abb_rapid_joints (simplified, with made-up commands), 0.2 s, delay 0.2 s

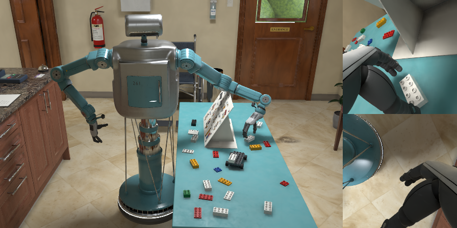R joints -22 73 -53 119 -141 46 -96, -4 -303 698, -73 41 -55, 45 -33 -83, 96, tips 15 -12 123, 21 106 124, 4 106 125. L joints -28 44 55 53 89 -92 -117, 106 632 765, 0 0 -100, -68 73 -1, 76, tips 15 -1 124, 21 -92 125, 4 -92 125. Torso joints 318. Base. Camera 1968 237 1707, -91 -4 -40, -4 100 0
T_ROB_R: MoveAbsJ [-21.8,73.4,-52.7,118.5,-141.1,45.7,-96.1], v10, fine, tool0;
T_ROB_R: g_MoveTo 96.0;
T_ROB_R: Set_thumb [15.0,-12.1,123.0];
T_ROB_R: Set_index [21.2,105.7,124.2];
T_ROB_R: Set_middle [4.1,106.4,125.3];
T_ROB_L: MoveAbsJ [-28.2,44.1,54.8,52.8,89.2,-92.0,-117.0], v10, fine, tool0;
T_ROB_L: g_MoveTo 75.8;
T_ROB_L: Set_thumb [14.8,-1.1,124.3];
T_ROB_L: Set_index [21.2,-91.7,125.4];
T_ROB_L: Set_middle [4.3,-92.1,125.0];
Set_torso [318.3];
Set_base [0.0,0.0,0.0];

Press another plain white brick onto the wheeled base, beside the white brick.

T_ROB_R: MoveAbsJ [-21.7,73.3,-52.7,118.8,-141.1,46.0,-96.0], v10, fine, tool0;
T_ROB_R: Set_thumb [15.0,-12.0,123.1];
T_ROB_R: Set_index [21.2,105.6,124.3];
T_ROB_R: Set_middle [4.0,106.3,125.3];
T_ROB_L: MoveAbsJ [-27.0,44.1,53.8,51.3,88.6,-91.2,-117.9], v30, fine, tool0;
T_ROB_L: g_MoveTo 71.8;
T_ROB_L: Set_thumb [14.8,-4.1,124.3];
T_ROB_L: Set_index [21.2,-89.7,125.4];
T_ROB_L: Set_middle [4.3,-89.1,125.0];
Set_base [0.3,-0.1,0.0];
